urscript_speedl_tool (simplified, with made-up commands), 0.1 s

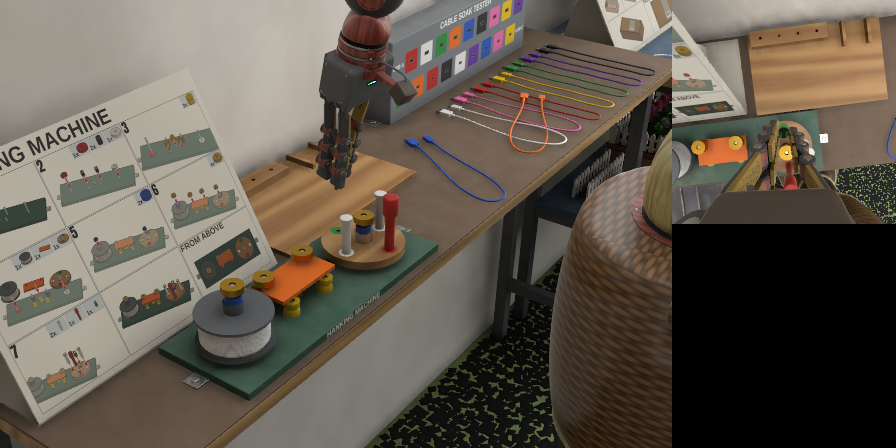R 3 627 1228, -16 98 14, 66 0 75, 14. Base. Camera 761, 0 51 86, 100 0 0

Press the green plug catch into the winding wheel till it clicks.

speedl(in_tool([-0.022, 0.000, 0.095, 0.00, 0.00, 0.00]), a=5)
rq_move(255)
set_base([0.000, 0.000, 0.00])
